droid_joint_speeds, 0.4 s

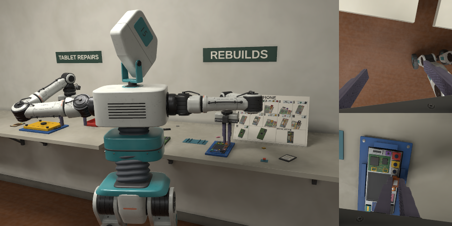R joints 82 94 -87 116 -92 85 39, 332 -463 48, 0 0 -100, -31 -95 0, 14. L joints 135 98 -107 130 104 -115 35, 269 410 179, 0 0 -100, 0 -100 0, 128. Torso joints 386. Base. Camera -1264 -326 616, 96 11 -24, 11 -99 -4

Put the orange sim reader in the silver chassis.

[-0.02, -0.01, -0.01, 0.00, -0.01, -0.02, 0.00, 0.92, 0.00, 0.00, 0.00, 0.00, 0.00, 0.00, 0.00, 0.00, 0.000, 0.000, 0.000, 0.000]
